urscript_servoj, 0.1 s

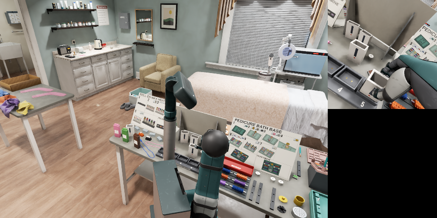R joints -62 -3 138 6 19, 234 383 104, -15 13 -98, 68 73 -1, 32, tips 15 24 124, 21 70 125, 4 71 125. Torso joints 529. Base. Camera -215 -489 958, 17 87 -46, 98 -18 1
servoj([-1.0830, -0.0458, 2.4109, 0.1128, 0.3327])
rq_move(171)
set_thumb([0.015, 0.024, 0.124])
set_index([0.021, 0.070, 0.125])
set_middle([0.004, 0.071, 0.125])
set_torso([0.529])
set_base([0.000, 0.000, 0.0000])

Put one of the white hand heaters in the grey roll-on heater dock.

servoj([-1.0832, -0.0467, 2.4098, 0.1161, 0.3326])
rq_move(160)
set_thumb([0.015, 0.020, 0.124])
set_index([0.021, 0.073, 0.125])
set_middle([0.004, 0.074, 0.125])
set_base([0.000, 0.000, 0.0001])
